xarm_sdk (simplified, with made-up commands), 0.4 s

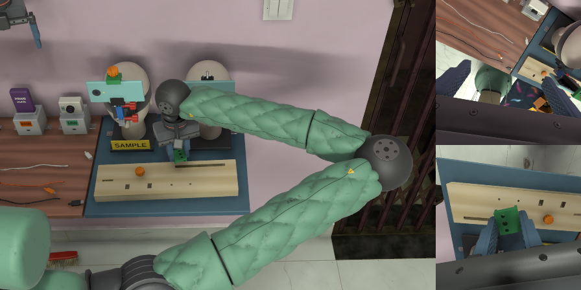R 523 -398 182, 2 0 -100, -9 100 0, 32. L 770 -43 437, 0 0 -100, 0 -100 0, 110. Camera -385 -261 1184, 66 -18 -73, -27 -96 -1
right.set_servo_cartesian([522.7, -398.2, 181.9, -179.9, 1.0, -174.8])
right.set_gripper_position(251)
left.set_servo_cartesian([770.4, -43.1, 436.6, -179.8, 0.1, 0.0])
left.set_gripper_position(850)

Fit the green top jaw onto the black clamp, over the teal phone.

right.set_servo_cartesian([540.9, -434.4, 274.3, -179.4, 0.4, -140.2])
right.set_gripper_position(174)
left.set_servo_cartesian([770.8, -43.7, 436.2, -179.8, 0.2, 0.0])
